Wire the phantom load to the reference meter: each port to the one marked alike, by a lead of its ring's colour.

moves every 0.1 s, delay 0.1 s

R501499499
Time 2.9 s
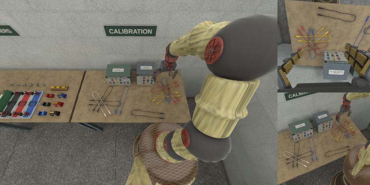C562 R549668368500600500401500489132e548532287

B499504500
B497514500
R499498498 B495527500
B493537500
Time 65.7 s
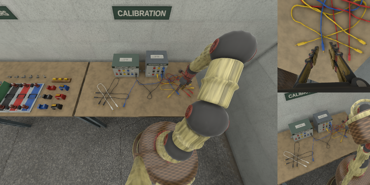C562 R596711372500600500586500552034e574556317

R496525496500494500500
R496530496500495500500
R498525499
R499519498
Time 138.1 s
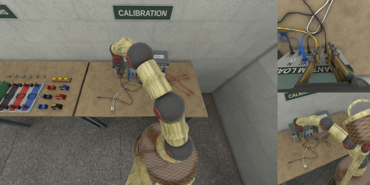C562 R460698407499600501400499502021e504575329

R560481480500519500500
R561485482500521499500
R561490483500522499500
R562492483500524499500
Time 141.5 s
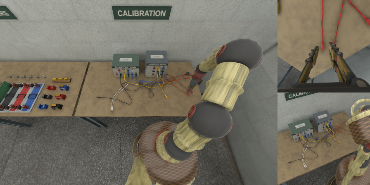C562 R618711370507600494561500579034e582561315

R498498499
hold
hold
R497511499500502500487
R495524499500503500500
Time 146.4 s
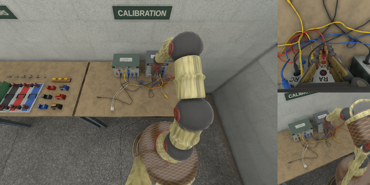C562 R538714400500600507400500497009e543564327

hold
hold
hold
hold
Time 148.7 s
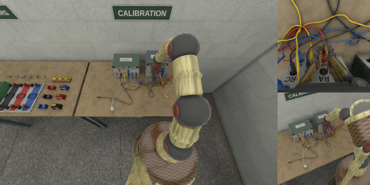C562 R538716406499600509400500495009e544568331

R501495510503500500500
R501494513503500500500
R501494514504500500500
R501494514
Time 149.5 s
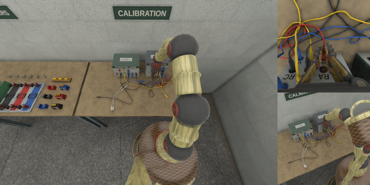C562 R538716409499600509400500495009e543569333

R501499498500500500500
hold
hold
hold
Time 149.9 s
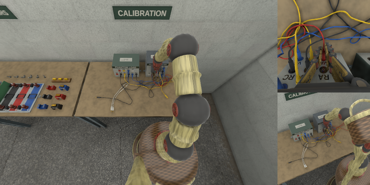C562 R538716407499600508400500495013e543568332

hold
hold
R500498499
R500496499
R501488498
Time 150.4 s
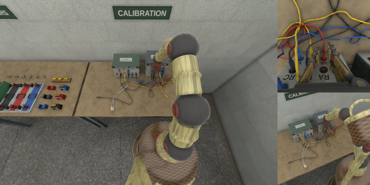C562 R538716407499600509400500495021e543568331

R501477498
R501460497
R501446495500500500513
R501439493500501500500
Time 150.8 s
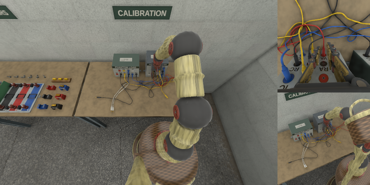C562 R538707406499600509400500495021e544562327

R503442489499505500500
R508457481498518500500
R514475472498532501500
R518489469498539501500
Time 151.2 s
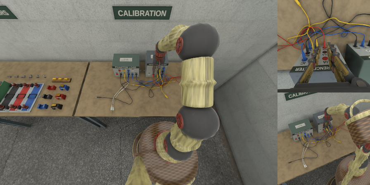C562 R540683401501600508401500513027e545548312

R519496469498541501500
R518501472498541501500
R517504474498541501500
R516506476498541501500
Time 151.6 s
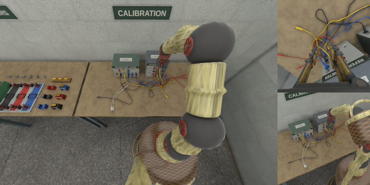C562 R547682390503600506421499561034e547545306

R515508477499541501500
R515510477499541501500
R515511477499541501500
R514512479499541501500
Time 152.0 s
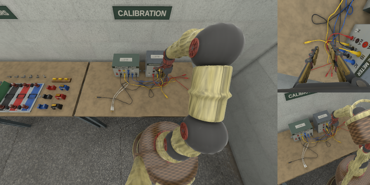C562 R553686380503600502471499596034e549544304

R514514480500541501500
R514517479500541501500
R514518479500541501500
R514521479501541501500
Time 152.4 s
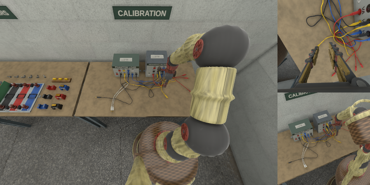C562 R559693372502600500531500595034e552545303

R513524481501539501500
R510528484501532501500
R508528489501523500500
R504523494500512500500
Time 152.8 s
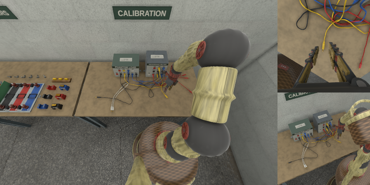C562 R565704365500600500577500564034e556548306

R501515498500504500500
R500507499
hold
hold
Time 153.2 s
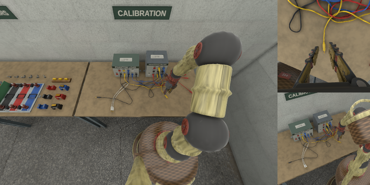C562 R566712363500600500583501555034e557553310

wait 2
R500499499
hold
R499499499
hold
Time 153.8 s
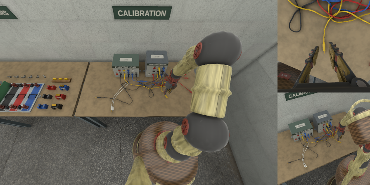C562 R566712363500600500583500556034e557553310

hold
hold
R501511498501500500488
R502524497
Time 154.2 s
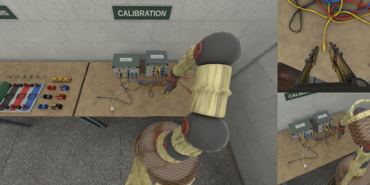C562 R565712363500600500583500556034e557553310

R502529497500500500500
R501526498
R500519499
R500512498
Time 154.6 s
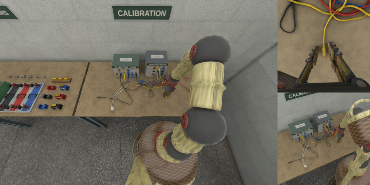C562 R566724362500600500583500556030e559560316

R500504498
hold
R500501499
R500501499500500500490
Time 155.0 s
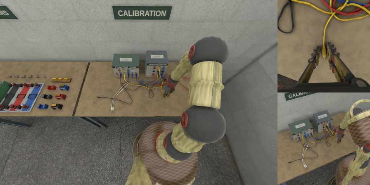C562 R566726363500600500583500556022e559562319

R500501499500500500490
R500501499500500500490
hold
R500501499501500500483
R500500498
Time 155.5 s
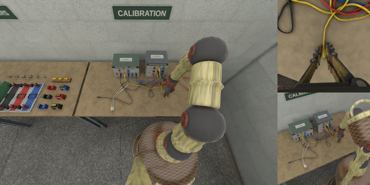C562 R566726363500600500583500556012e559562319

hold
hold
hold
hold
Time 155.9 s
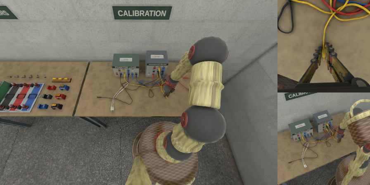C562 R566726363500600501583500556011e559562319

hold
hold
R500490499
R500478499
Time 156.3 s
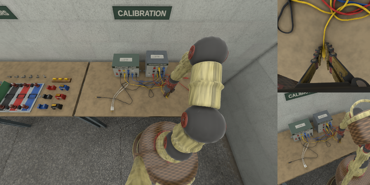C562 R566726362500600500583500556010e559562319

R499459500500498500500
R496447499499493500500
R485444505499485500500
R472450510499477500500
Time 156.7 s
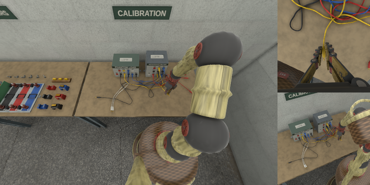C562 R564708363500600501579499561010e557552309

R461460515499471500500
R456468517500469500500
R454475518500467501500
R453479518500466501500
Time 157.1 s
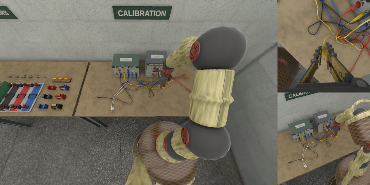C562 R548693369501600501547499588010e549544301

R453483518500465501500
R453486517500464501500
R453488518500463501500
R453490518500463501500
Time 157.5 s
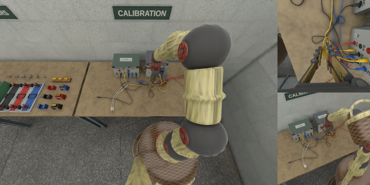C562 R529686377501600501497499600010e541544302

R453492518500464501500
R453493518500464501500
R453495518500464501500
R453497518500464501500
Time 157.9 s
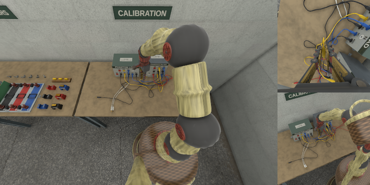C562 R508684385500600500446500584010e533546307

R453498519500465501500
R453500519500466501500
R452502519500467501500
R451505519501468501500
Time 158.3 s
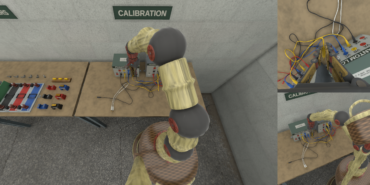C562 R488684393501600499411501546010e523552314

R450511520501470501500
R454517519500473501500
R468526515500480501500
R483531509501488501500
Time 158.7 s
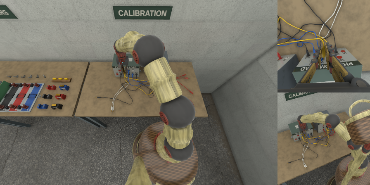C562 R468690401501600499400501506010e511563322

R495526504501494501500
R501516501
R502506499
R502501498501501501500
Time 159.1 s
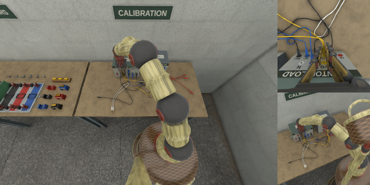C562 R465701403501600499400500497010e507571327

R501498499
Re496503508
hold
hold
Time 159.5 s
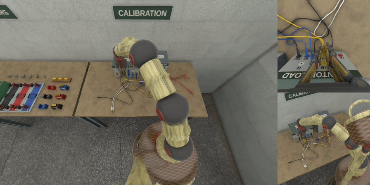C562 R465701403500600500400500498010e507571327

hold
R501498503500499500500
R501498507
R501498508
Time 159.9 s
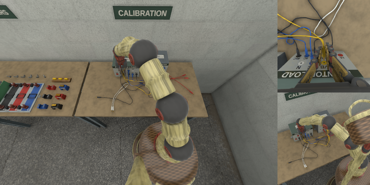C562 R465701404500600500400500497010e507571328

R502498506
R501497506
R501497506501500501500
R501497504
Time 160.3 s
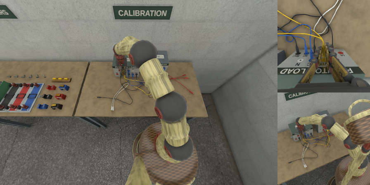C562 R465701407500600499400500497010e507573330

hold
R501497500501500500500
hold
R501497501
R501496503
R501496506
